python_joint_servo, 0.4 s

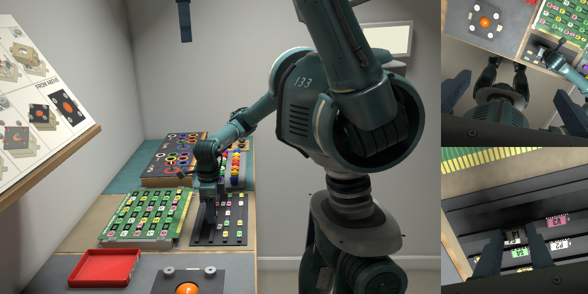R joints 37 46 -64 122 -128 94 -105, 330 -171 905, 0 0 -100, -15 -99 0, 31. L joints 157 4 -117 69 -23 103 -125, 353 0 1438, 0 0 -100, 0 -100 0, 110. Torso joints 507. Base. Camera 339 830 1482, -5 -94 -34, -100 7 -7
right.servo_j([0.638, 0.799, -1.120, 2.124, -2.233, 1.644, -1.838])
right.gripper.move(0.031)
left.servo_j([2.732, 0.071, -2.041, 1.200, -0.405, 1.789, -2.175])
left.gripper.move(0.110)
torso.move(0.507)
base.move(0.000, 0.000, 0.000)

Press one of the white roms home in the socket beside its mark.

right.servo_j([0.791, 0.707, -1.076, 1.909, -2.128, 1.688, -1.967])
right.gripper.move(0.015)
